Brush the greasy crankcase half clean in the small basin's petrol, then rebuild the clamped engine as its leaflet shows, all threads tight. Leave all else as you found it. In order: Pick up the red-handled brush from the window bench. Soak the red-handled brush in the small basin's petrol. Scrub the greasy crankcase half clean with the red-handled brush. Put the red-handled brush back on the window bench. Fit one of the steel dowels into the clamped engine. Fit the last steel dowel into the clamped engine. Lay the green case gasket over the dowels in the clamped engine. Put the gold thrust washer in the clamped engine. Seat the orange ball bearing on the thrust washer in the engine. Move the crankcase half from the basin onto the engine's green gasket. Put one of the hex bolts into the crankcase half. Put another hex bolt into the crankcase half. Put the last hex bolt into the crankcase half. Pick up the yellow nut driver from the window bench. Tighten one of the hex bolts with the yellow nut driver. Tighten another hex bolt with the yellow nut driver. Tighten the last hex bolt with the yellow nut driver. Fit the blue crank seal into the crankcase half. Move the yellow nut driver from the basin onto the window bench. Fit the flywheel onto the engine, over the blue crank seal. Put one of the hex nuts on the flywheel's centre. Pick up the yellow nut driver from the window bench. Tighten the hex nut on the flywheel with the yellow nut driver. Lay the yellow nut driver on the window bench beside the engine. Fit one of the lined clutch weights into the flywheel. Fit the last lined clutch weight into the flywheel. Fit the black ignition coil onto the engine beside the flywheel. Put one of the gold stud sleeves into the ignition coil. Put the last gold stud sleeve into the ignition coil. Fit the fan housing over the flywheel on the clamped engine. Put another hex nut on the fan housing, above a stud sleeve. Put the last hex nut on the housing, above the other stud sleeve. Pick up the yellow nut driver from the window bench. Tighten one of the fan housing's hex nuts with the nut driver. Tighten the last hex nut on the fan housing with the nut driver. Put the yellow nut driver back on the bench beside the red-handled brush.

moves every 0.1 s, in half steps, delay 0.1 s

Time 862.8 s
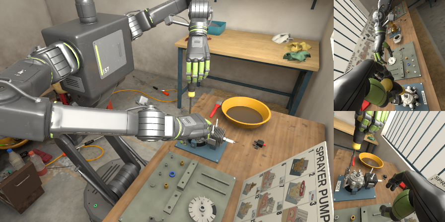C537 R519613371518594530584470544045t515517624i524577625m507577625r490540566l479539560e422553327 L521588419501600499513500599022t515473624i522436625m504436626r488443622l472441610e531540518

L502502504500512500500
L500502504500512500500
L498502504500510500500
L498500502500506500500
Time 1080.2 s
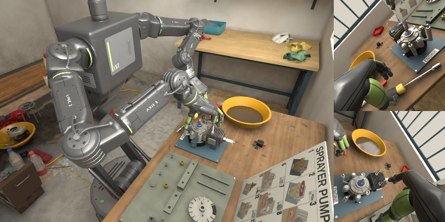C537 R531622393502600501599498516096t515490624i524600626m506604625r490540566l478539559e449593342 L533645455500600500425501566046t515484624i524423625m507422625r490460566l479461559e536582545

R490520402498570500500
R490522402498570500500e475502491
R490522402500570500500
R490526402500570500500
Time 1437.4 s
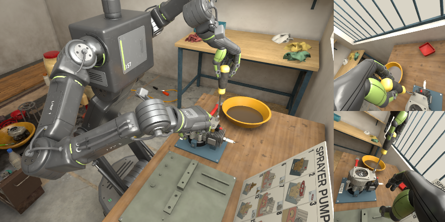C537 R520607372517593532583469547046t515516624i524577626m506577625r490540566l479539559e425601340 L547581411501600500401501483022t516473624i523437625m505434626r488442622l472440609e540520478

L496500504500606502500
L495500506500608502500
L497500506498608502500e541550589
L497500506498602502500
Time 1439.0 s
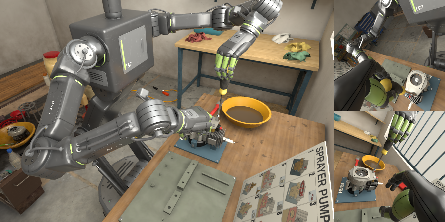C537 R520607371517593532583469547046t515516624i524577626m506577625r490540566l479539559e425600340 L548581411499600498591501542021t517472624i516436625m503436625r488442622l472440609e559557490

hold
Lt499463483i500525489
hold
Lt501468487i502523491m501513495
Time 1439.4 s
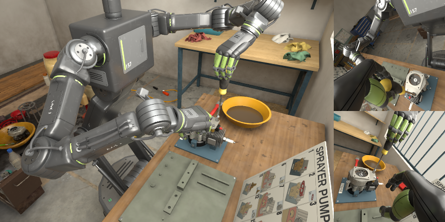C537 R520607372517593531583469547046t515516624i524577626m506577625r490540566l479539559e425600340 L548581412499600498592501539022t513472624i517436625m504434625r488442622l472440609e559557488

Lt501486496i504511497m501505498
Lt501500500i501499500m500499500r500499500l500499500
Lt502502500i499496500m500498500r500497500l500497500
Lt501503500i499495500m500496500r500495500l500495500
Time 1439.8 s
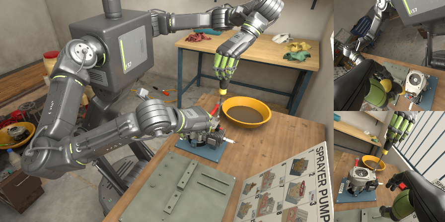C537 R520607371517593532583469547046t515516624i524577626m506577625r490540566l479539559e425600340 L548581411500600498592501539026t514475624i520435626m504433626r488442622l472440609e559557488

Lt501512500i499486500m500487500r500481500l500486501
Lt501510501i500489500m500489500l500486501
Lt501506500m500495499r500489500l500487500
Li501499500r500497500
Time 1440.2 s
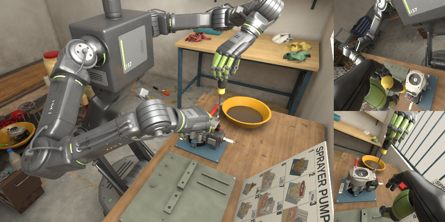C537 R520607371517593532583469547046t515516624i524577626m506577625r490540566l479539559e425600340 L548581412500600498592501539048t515484624i520423626m504421626r488424622l472425610e559557488

Lt500499500i501500500m500502500r500499500
hold
L500498502500496500500
L500498502500488500500
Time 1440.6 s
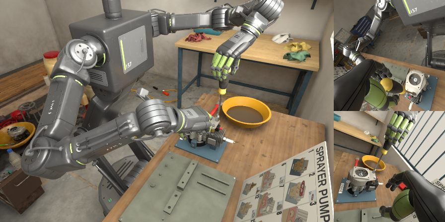C537 R520607371517593532583469547046t515516624i524577626m506577625r490540566l479539559e425600340 L548581411500600498592501540046t515484624i521423626m504423625r487422622l472420609e559557488

L498498504500464500500e507492533
L498498504502434500500
L498498504502412500500
L498498502500402500500
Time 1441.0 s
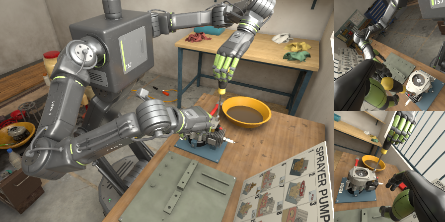C537 R520607371517593532583469547046t515516624i524577626m506577625r490540566l479539559e425601340 L548581411500600500571500570046t515484624i521423626m504423625r488422622l472420609e560556495

L496498502500402500500e498464562
L496498500500406500500e489442545
L496498500500410500500
L498498500500410500500
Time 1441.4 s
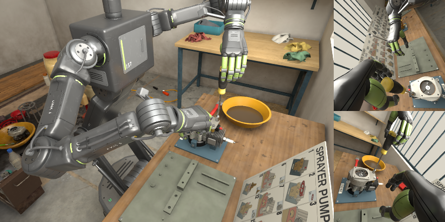C537 R520607372517593532583469547046t515516624i524577626m506577625r490540566l479539559e425600340 L548581411501600500506499600046t515484624i521423626m504423625r488422622l472420609e559547508

L500498500500408500500
L498498502500404500500e477440468
L500498502500402500500
L500498500500398500500
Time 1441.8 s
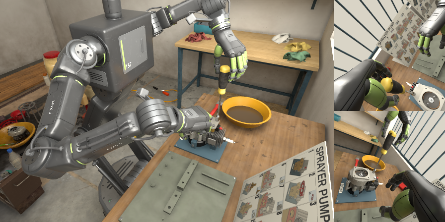C537 R520607372517593532583469547046t515516624i524577626m506577625r490540566l479539559e425601340 L548581411500600500439500580046t515484624i521423626m504423625r488422622l472420609e555535506

L500498500500396500500e462450416
L500498502502396498500e455452411
L500496502502394498500e451462409
L500498504502394500500
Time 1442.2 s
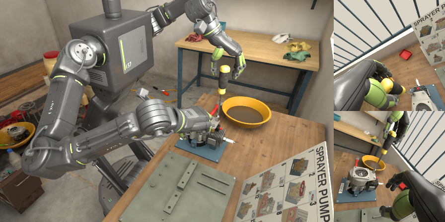C537 R520607371517593532583469547046t515516624i524577626m506577625r490540566l479539559e425600340 L548581410500600500401500513046t515484624i521423626m504423625r488422622l472420609e547524490

L500498504502396500500e458498415
L500500504502396500500e458504419
L500496504500400500500e475526429
L498498504500416500500
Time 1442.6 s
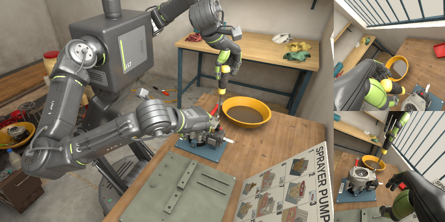C537 R520607371517593532583469547046t515516624i524577626m506577625r490540566l479539559e425600340 L548581410500600500421500438046t515484624i521423626m504423625r488422622l472420609e538522472

L500500504500436500500e476510459
L500498504500466500500
hold
L498498504
